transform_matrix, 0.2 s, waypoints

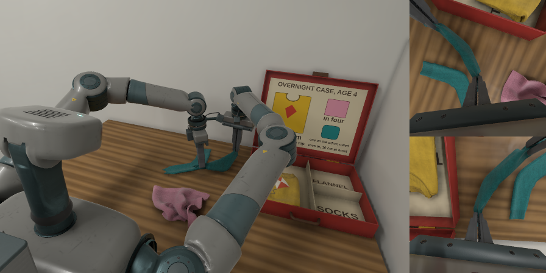R 797 -236 63, 14 -2 -99, 11 99 0, 4. L 626 -126 61, 7 -13 -99, -88 -47 0, 4. Base. Camera -207 -337 651, 85 21 -48, 27 -96 6
right matrix: -0.985 0.108 0.136 0.797 0.106 0.994 -0.017 -0.236 -0.137 -0.002 -0.991 0.063; gripper: 0.004
left matrix: 0.461 -0.885 0.065 0.626 -0.876 -0.466 -0.125 -0.126 0.141 0.001 -0.990 0.061; gripper: 0.004
base: 0.000 0.000 0.000

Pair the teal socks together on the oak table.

right matrix: -0.983 0.128 0.135 0.797 0.126 0.992 -0.020 -0.185 -0.136 -0.002 -0.991 0.073; gripper: 0.005
left matrix: 0.440 -0.896 0.061 0.621 -0.887 -0.444 -0.123 -0.083 0.137 0.000 -0.991 0.071; gripper: 0.005
base: 0.000 0.000 -0.001
